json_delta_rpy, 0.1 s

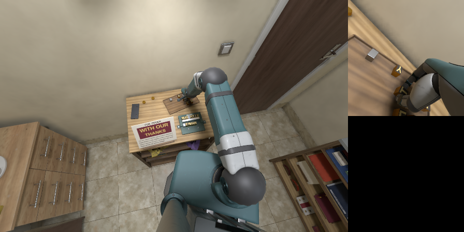R 619 258 25, -5 -6 -100, 89 45 -7, 4, tips 15 33 123, 16 60 124, 7 44 66. Base. Head 14 63. Camera 1 188 950, 44 11 -89, 24 -97 0

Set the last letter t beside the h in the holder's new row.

{"arm": {"position": {"x": 0.0, "y": 0.1, "z": 2.7}, "grip": 0.00, "index": {"index_x": 0.6, "index_y": -1.4, "index_z": 0.0}, "middle": {"middle_x": 0.0, "middle_y": 0.0, "middle_z": -1.3}}}
